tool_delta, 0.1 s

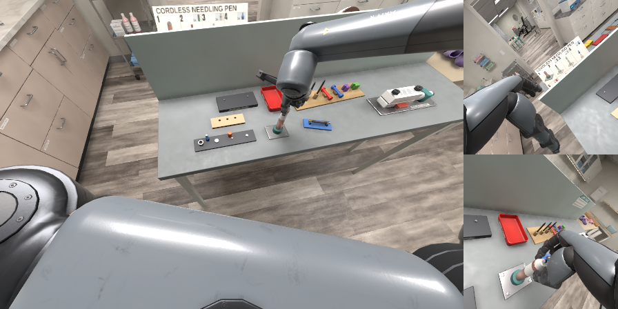R 199 411 408, 1 100 1, 66 -2 75, 9, tips 14 28 123, 25 64 125, 6 44 69, -13 40 61. L -278 100 441, 1 100 0, 9 0 -100, 96, tips 17 13 122, 29 -106 123, 6 -107 125, -18 -107 121. Base. Head 10 62. Camera 552, 0 88 47, 100 0 0

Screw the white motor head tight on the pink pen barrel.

R499497500500500553491t505519494i498480492m500500498r500500498 L500500500 E500499
